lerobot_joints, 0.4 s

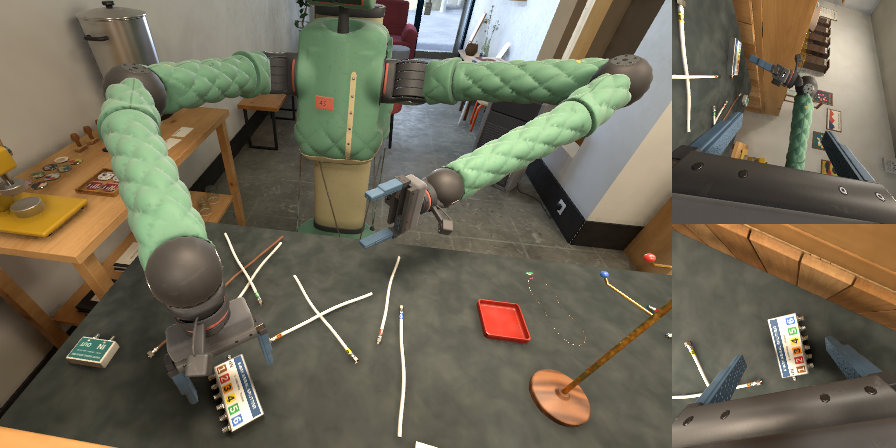R joints 102 19 -109 63 -72 68 4, 1028 -47 893, 16 16 -97, 60 -80 -3, 110. L joints 118 59 -130 126 126 24 59, 756 146 1013, 67 -75 0, 0 0 100, 110. Torso joints 523. Camera 1231 133 1407, -75 -8 -65, -14 99 3
{"right_j1.pos": 101.6, "right_j2.pos": 18.5, "right_j3.pos": -108.9, "right_j4.pos": 62.5, "right_j5.pos": -72.5, "right_j6.pos": 68.4, "right_j7.pos": 3.8, "right_grip.pos": 100, "left_j1.pos": 117.9, "left_j2.pos": 58.9, "left_j3.pos": -129.8, "left_j4.pos": 125.6, "left_j5.pos": 126.0, "left_j6.pos": 24.3, "left_j7.pos": 58.7, "left_grip.pos": 100, "t1.pos": 523.4}

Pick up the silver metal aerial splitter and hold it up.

{"right_j1.pos": 102.0, "right_j2.pos": 18.0, "right_j3.pos": -109.7, "right_j4.pos": 62.0, "right_j5.pos": -73.1, "right_j6.pos": 69.7, "right_j7.pos": 3.3, "right_grip.pos": 100, "left_j1.pos": 117.9, "left_j2.pos": 58.9, "left_j3.pos": -129.8, "left_j4.pos": 125.6, "left_j5.pos": 126.0, "left_j6.pos": 24.3, "left_j7.pos": 58.7, "left_grip.pos": 100, "t1.pos": 523.4}
